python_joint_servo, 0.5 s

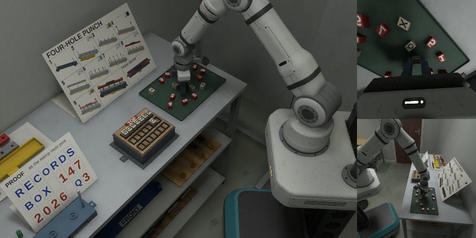R joints 37 45 106 -1 29 -46, 477 -316 787, 0 0 -100, -16 99 0, 21. Torso joints 490. Base. Camera 440 863 1948, 3 -66 -75, -100 -5 1
arm.servo_j([0.647, 0.787, 1.847, -0.009, 0.508, -0.796])
arm.gripper.move(0.021)
torso.move(0.490)
base.move(0.000, 0.000, 0.000)

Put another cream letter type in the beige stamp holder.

arm.servo_j([0.615, 0.642, 1.862, 0.016, 0.645, -0.557])
arm.gripper.move(0.000)
